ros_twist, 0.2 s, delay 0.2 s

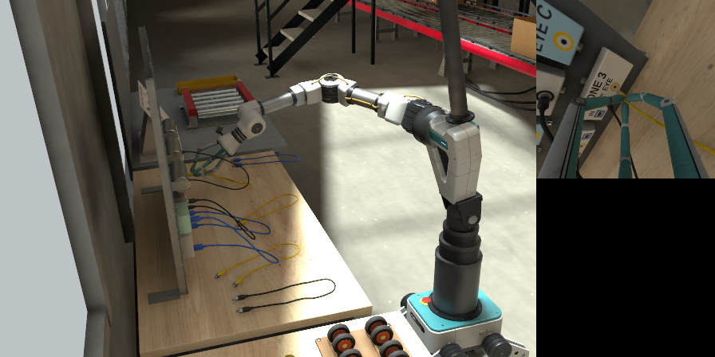R 875 -442 92, 83 -1 -56, -56 0 -83, 6, tips 0 -10 199, 8 3 199, -8 4 199. Base. Camera 1006 1560 986, -18 -88 -43, -97 23 -7

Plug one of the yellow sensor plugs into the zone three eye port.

twist: {linear: {x: 0.028, y: -0.002, z: 0.003}, angular: {x: 0.00, y: 0.00, z: 0.00}}
gripper: {position: 0.000}
thumb: {thumb_x: 0.000, thumb_y: 0.000, thumb_z: 0.000}
index: {index_x: 0.000, index_y: 0.000, index_z: 0.000}
middle: {middle_x: 0.000, middle_y: 0.000, middle_z: 0.000}
cmd_vel: {linear: {x: 0.000, y: 0.000}, angular: {z: 0.00}}
